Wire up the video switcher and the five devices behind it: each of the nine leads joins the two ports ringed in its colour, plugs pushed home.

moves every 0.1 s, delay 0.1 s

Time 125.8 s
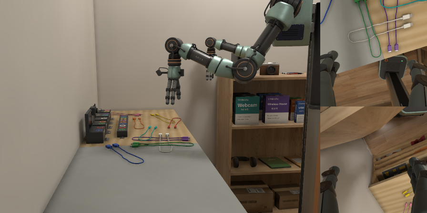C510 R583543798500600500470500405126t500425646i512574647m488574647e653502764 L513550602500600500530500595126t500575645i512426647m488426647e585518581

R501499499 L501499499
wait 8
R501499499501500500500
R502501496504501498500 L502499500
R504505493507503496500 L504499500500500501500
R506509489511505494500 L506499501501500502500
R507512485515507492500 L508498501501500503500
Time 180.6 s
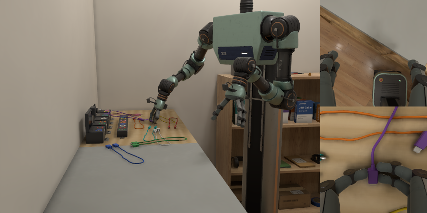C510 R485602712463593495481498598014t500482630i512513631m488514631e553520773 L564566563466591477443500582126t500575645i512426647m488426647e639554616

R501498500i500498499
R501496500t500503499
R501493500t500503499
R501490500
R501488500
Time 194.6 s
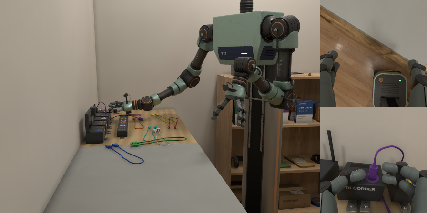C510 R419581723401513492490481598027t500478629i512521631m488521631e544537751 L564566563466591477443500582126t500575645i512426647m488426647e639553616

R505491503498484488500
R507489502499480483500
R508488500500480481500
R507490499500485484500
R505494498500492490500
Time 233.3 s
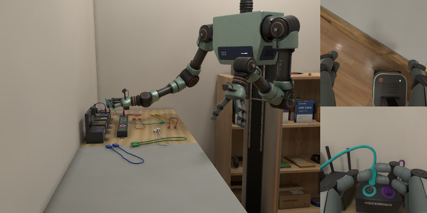C510 R418573713403515480478487597004t500489628i512510630m488509631e542534755 L564566563466591477443500582126t500575645i512426647m488426647e639553616

R513491501502475480500
R512491500503477478500
R511492499503483480500
R510494501504488482500
R509497501504491484500
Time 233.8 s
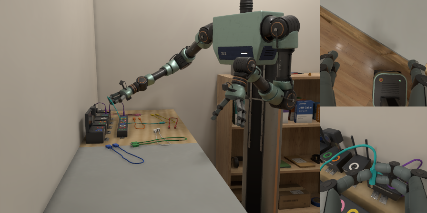C510 R424571713427547450443498582004t500489628i512510630m488509631e533509772 L564566563466591477443500582126t500575645i512426647m488426647e639554616

R510496502504491483500
R516496504504490477500
R524497506506491471500
R532500508507493467500
R538503512508496466500
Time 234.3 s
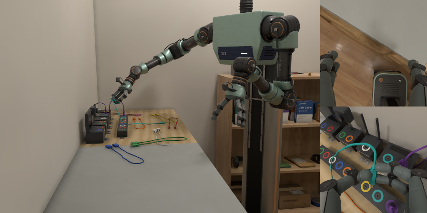C510 R435571715463576447434519573004t500489628i512510630m488509631e525495773 L564566563466591477443500582126t500575645i512426647m488426647e639553616

R544506516510500466500
R547510520513504468500
R551516521517507470500
R553522521520511473500
R552532518523516479500
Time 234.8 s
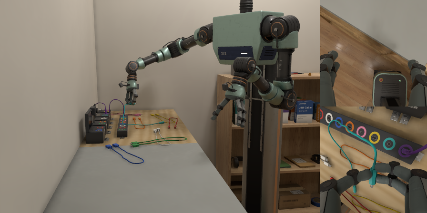C510 R460579726508595470458531585004t500489628i512510630m488509631e524496773 L564566563466591477443500582126t500575645i512426647m488426647e639554616

R546538515524518487500
R534539510521518495500
R523537507516517502500
R513528503511513505500
R507517501506508504500
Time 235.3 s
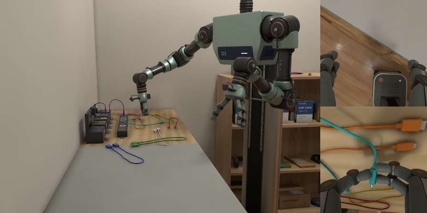C510 R475598732512599498488503599004t500489628i512510630m488509631e533511771 L564566563466591477443500582126t500575645i512426647m488426647e639554616

R503508499503504503500
hold
hold
R501499500
R502502501
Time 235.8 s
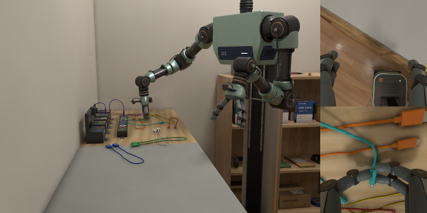C510 R476601732509600501491500600004t500489628i512510630m488509631e534514770 L564566563466591477443500582126t500575645i512426647m488426647e639554616

R502505501
R502506501
R501504500
hold
hold
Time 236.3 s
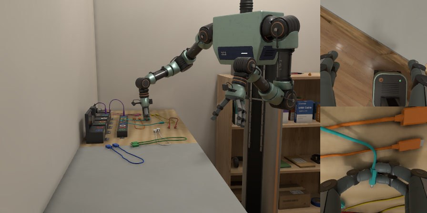C510 R476603732509600500491500600004t500489628i512510630m488509631e535516769 L564566563466591477443500582126t500575645i512426647m488426647e639554616

R502499500
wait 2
Rt500511497i500493500m500490498
Rt500489511i500514511m500510507
Rt500470515i500527513m500530513
R501501500500500499500t500467512i500529511m500532510
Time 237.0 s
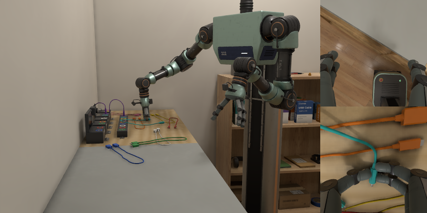C510 R476602732509600501491500600010t500486634i512513634m488513636e535515769 L564566563466591477443500582126t500575645i512426647m488426647e639553616

Rt500466508i500531508m500532507
Rt500471504i500532506m500530504
Rt500478501i500530504m500525502
R502512504t500484499i500527503m500518501
Rt500494500i500513503m500500501
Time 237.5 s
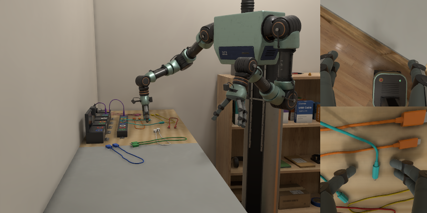C510 R476600731508600501490500600079t500449643i512538643m488551645e534515769 L565566563466591477443500582126t500575645i512426647m488426647e639553616

Rt500523501i500491501m500474498
Rt500540496i500478497m500460494
R502512506498501498500t500537497i500480498m500467495
R502511506t500523498i500488499m500489498
R501508506t500503501i500504502m500506502
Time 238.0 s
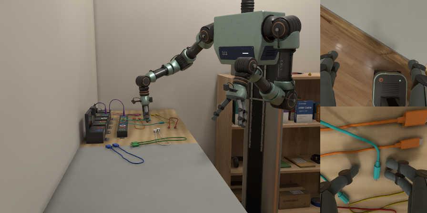C510 R476600731508600499491501600032t500473642i512523641m488520641e534514770 L565566563466591477443500582126t500575645i512426647m488426647e639554616

R501507505t500490503i500511503m500513503
R502506505t500487504i500514504m500513503
R502505504t500485504i500515504m500511502
R502504503t500485503i500514503m500509501
Rt500485502m500507500
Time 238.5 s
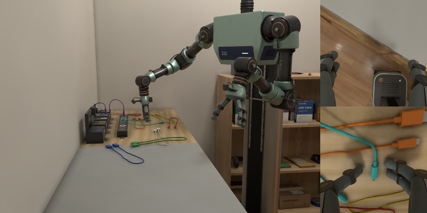C510 R476600732509600500491501600045t500470644i512528643m488534645e534513770 L564566563466591477443500582126t500575645i512426647m488426647e639554616

R502504501t500487502i500511502m500505500
R502502500i500510502
R502501501t500492501m500503501
R502500501t500494500i500508501
R502498501m500501500
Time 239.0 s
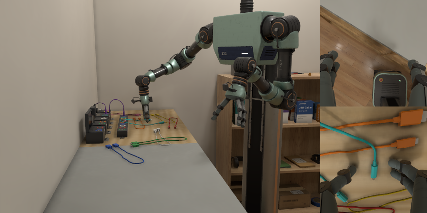C510 R476599732509600500491500600065t500456646i512535644m488541645e534512771 L564566563466591477443500582126t500575645i512426647m488426647e639554616

R502495501t500499500i500505501
R502492500t500502499i500505501m500502500
R501490500t500502499i500503500m500502500
R502490500i500502500
R507490501
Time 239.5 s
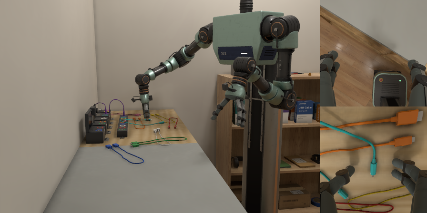C510 R476597732510600501491500600070t500456645i512543645m488543645e532507772 L564566563466591477443500582126t500575645i512426647m488426647e639554616

R512490501
R511493500
hold
hold
hold
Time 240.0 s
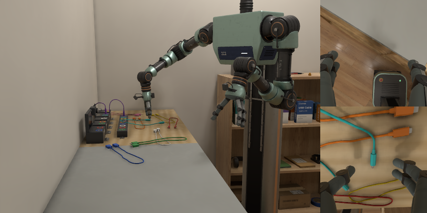C510 R479594733510600501491500600070t500456644i512543645m488543645e530499775 L564566563466591477443500582126t500575645i512426647m488426647e639554616

R502495496501500500500
R503491490502499499500
R503487480
R504486472500499500500
R504488469499499501500
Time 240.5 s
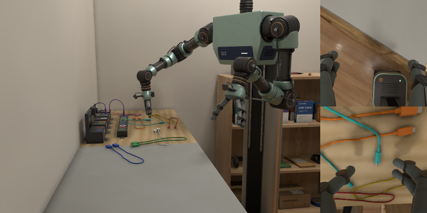C510 R480590727511599502490499600070t500456644i512543645m488543645e530504773 L564566563466591477443500582126t500575645i512426647m488426647e639554616

R504492471499499502500
R503495477
R502497486
hold
hold
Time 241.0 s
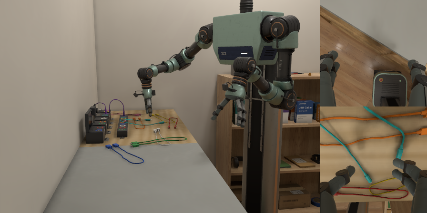C510 R481587715509600501490500599070t500456644i512543645m488543645e533515768 L564566563466591477443500582126t500575645i512426647m488426647e639554616

hold
hold
B500500499
R501499499 B500496489
B501490471
B502484455
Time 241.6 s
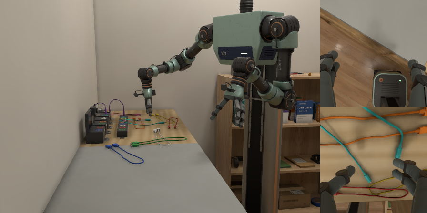C510 R482587721509600501493499600070t500456644i512543645m488543645e535515772 L559566566465591478446500584126t500575645i512426647m488426647e636554616

B502482448
B501483454
B501489469
hold
hold
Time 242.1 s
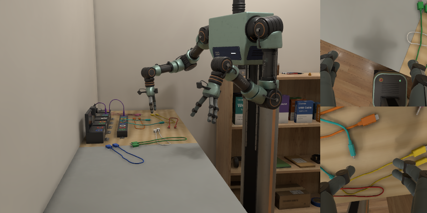C510 R485588745509600499507500600070t500456644i512543645m488543645e545515788 L541566582463591482458501591126t500575645i512426647m488426647e625554620

hold
hold
hold
hold
hold
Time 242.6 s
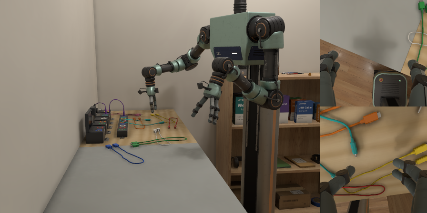C510 R485588744509600500506500600070t500456644i512543645m488543645e545515787 L542566580463591483458500591126t500575645i512426647m488426647e625554619

hold
hold
R500495495501499500500t500504494i500493491m500493491
R497494490501498499500t500509489i500488485m500488485
R494499484500498500500t500512486i500489487m500489487
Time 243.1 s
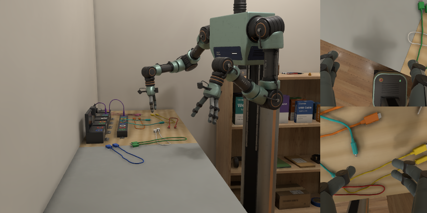C510 R484586742510600501505499600057t500461639i512535638m488535638e545518785 L542566580463591483458500591126t500575645i512426647m488426647e625553620

R493506479499499501500t500509490i500490493m500490493
R493514477499500501500t500506495i500490498m500490498
R494518480499500500500i500489499m500489499
R497519487t500502500i500495500m500495500
R499516493501500500500t500505500i500495500m500496500
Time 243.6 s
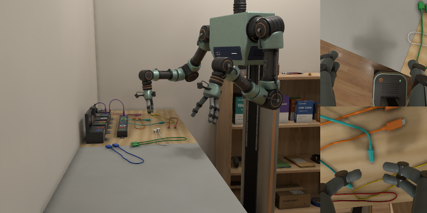C510 R481594732510600499504501600033t500471629i512521631m488521630e546534770 L542566580463591483458500591126t500575645i512426647m488426647e625554620

R500509497t500507500
Rt500505500i500498500
Rt500504500
Rt500500499i500499500m500499500
R500500500t500502500i500499500
R494506502t500503499i500497499m500497499
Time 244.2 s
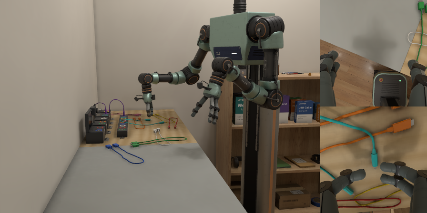C510 R480596732509600500504500600024t500478629i512518631m488519631e546536767 L542566580463591483458500591126t500575645i512426647m488426647e625553620

R488513503499499500500t500507497i500494497m500494497
R491514501t500501500i500501500m500501500
R497513500
R501508500t500498502
R501505500
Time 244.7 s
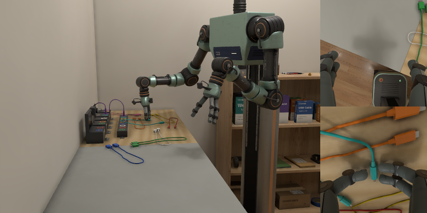C510 R477603732510600499503501600020t500481629i512517630m488518630e545539763 L542566580463591483458500591126t500575645i512426647m488426647e625554620

R501503500
R501502500
hold
hold
Ri500501502
hold
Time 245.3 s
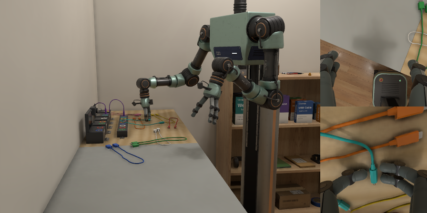C510 R477604732509600499503500600021t500481629i512518629m488519630e545539762 L542566580463591483458500591126t500575645i512426647m488426647e625553620

Rt500505500i500498502m500496500
Ri500497501m500495500
Ri500496501
Rt500503500m500495500
Ri500497501m500495500
R501501499500500500500t500500501i500497501m500500501
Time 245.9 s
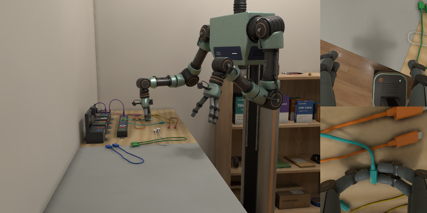C510 R476604733509600500503500600010t500486629i512514629m488513631e545539762 L542566580463591483458500591126t500575645i512426647m488426647e625554620

Rt500497501i500497502m500501500
Rt500499500i500502501m500499499
Rt500501500i500501501m500497499
Rt500504498i500499500m500496498
Rm500496498
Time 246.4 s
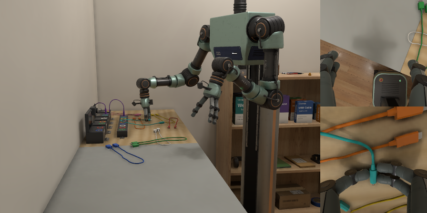C510 R476604732509600500503500600009t500486629i512513629m488512630e545539762 L542566580463591483458500591126t500575645i512426647m488426647e625554620

R502498500i500498500
R502495500t500503499m500497499
R501491500i500498500
R501488500m500497499
R502491499
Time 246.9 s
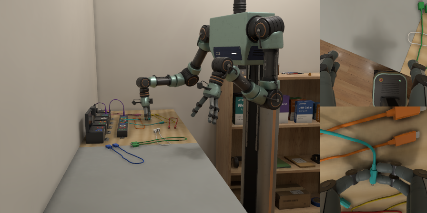C510 R477601733509600500503500600008t500487629i512512630m488511630e544538764 L542566580463591483458500591126t500575645i512426647m488426647e625554620

Rt500502499m500497499
R501499500
hold
R500497500t500504499i500497499m500496499
R500491500498497502500t500508496i500494497m500493497
R499484500495493504500t500513492i500490494m500489494
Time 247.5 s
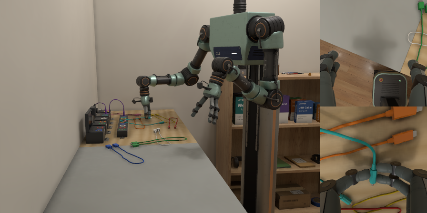C510 R477600732509600499503500600008t500487629i512512630m488511631e544537765 L542566580463591483458500591126t500575645i512426647m488426647e625554620

R498475499493488506500t500514491i500489494m500488493
R496469496491485509500t500514491i500489494m500487493
R491463492488481513500t500515490i500488494m500486492
R485460488486478516500t500516489i500487493m500485491
R478462484486478519500t500518487i500485492m500483490
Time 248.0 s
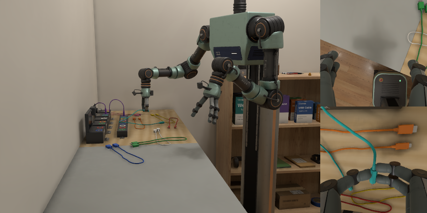C510 R473585730494599484475514596005t500489629i512511629m488510630e543520783 L542566580463591483458500591126t500575645i512426647m488426647e625553620

R472467482486480522500t500519486i500484491m500482489
R466475482485484524500
R461481483484487527500
R458487485484492529500
R459491487484497530500
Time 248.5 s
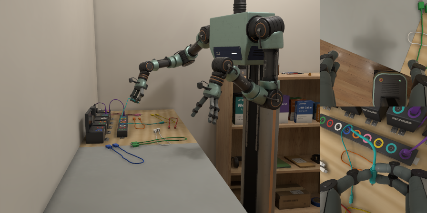C510 R455571720465581454440518578004t500489629i512510629m488510630e542510789 L542566580463591483458500591126t500575645i512426647m488426647e625554620

R461495490485503531500
R463498492487507531500
R466502493489511529500
R468504493491514526500
R470507493493518523500
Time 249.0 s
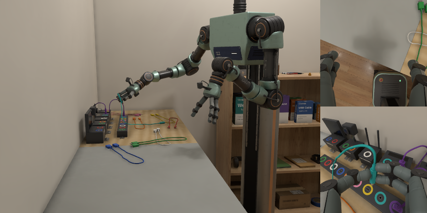C510 R434569715427540445441504581004t500489629i512510629m488510630e549530776 L542566580463591483458500591126t500575645i512426647m488426647e625554620

R472509493495521521500
R479508493497518516500
R488506495499513509500
R493505498500509504500i500485491
R495505498500508502500t500516489i500488493m500485492
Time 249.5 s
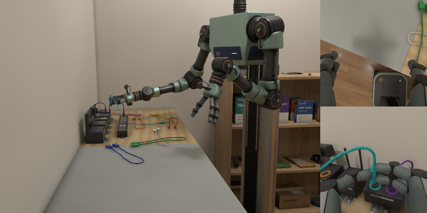C510 R422571713407514467466495594004t500489629i512510629m488510630e550544756 L542566580463591483458500591126t500575645i512426647m488426647e625553620

R495504498501508502500t500514490i500489494m500487493
R495504498501508502500
R494503498501508502500
R494503498501508503500
R492505497501511503500
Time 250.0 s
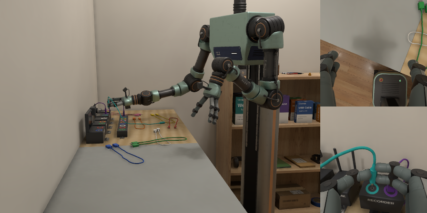C510 R418574713402510481480493598005t500488629i512510630m488510631e548547747 L542566580463591483458500591126t500575645i512426647m488426647e625553620

R490509496502516503500
R491509495503517501500
R495507496504514500500
R498504498502508500500
R500501500501504500500
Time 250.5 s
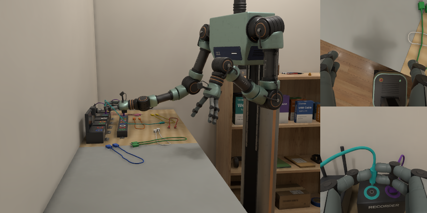C510 R414578712400508505504488599005t500488629i512510630m488510631e544549732 L542566580463591483458500591126t500575645i512426647m488426647e625553620

hold
hold
R501499500
R502504500500499499500
R502509500501499497500
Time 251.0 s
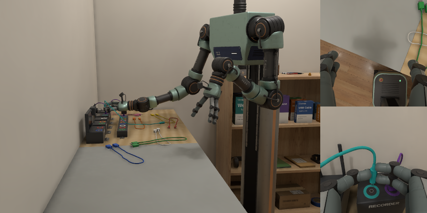C510 R414579712401508507506488599005t500488629i512510630m488510631e544549731 L542566580463591483458500591126t500575645i512426647m488426647e625553620

R502508501
R501504500
R500502500
R499502500
R500502500
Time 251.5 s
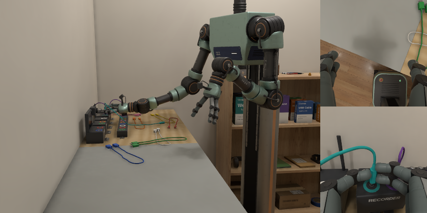C510 R414582712401510507505487599005t500488629i512510630m488510630e543548731 L542566580463591483458500591126t500575645i512426647m488426647e625553620

R501503500t500516489i500488493m500486492
Rt500517489i500487493m500485492
R501501501t500518488i500486492m500484491
Rt500519486i500485491m500483490
Rt500520485i500484490m500482489
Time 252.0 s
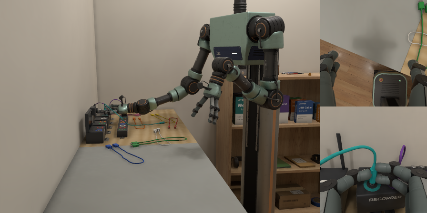C510 R414583712401510507505487599005t500488629i512510630m488509630e543548730 L542566580463591483458500591126t500575645i512426647m488426647e625553620

hold
R501502501
R501504500
R501506500
R501507500
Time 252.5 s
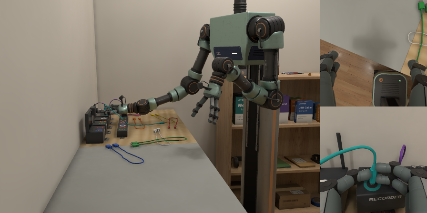C510 R414583712401510507505487599004t500489629i512510630m488510630e542548730 L542566580463591483458500591126t500575645i512426647m488426647e625553620

R501507500
R501508500
R501508501
R501509501
hold
